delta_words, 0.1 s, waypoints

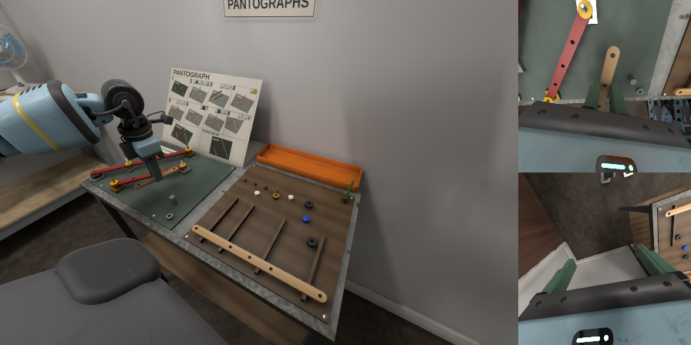R 301 186 5, 0 100 0, -83 0 57, 110. L -289 341 410, 1 100 -1, 72 -1 -70, 17. Base. Head 34 39. Camera 414, 0 63 78, 100 0 0

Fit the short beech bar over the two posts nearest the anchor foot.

R right 0 L left 93 away 39 ccw 29 tipleft 1 close 17 B500500500 E498500
